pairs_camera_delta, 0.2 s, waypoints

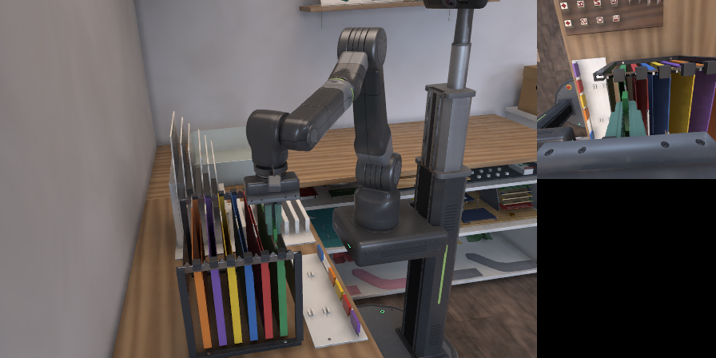R 11 107 955, 4 92 39, -99 10 -13, 7. Base. Camera 766, -5 -92 -40

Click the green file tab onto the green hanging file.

position x=+0 y=+5 z=+3 grip=-7 | base forward=+0 left=+0 turn_left=+0.0
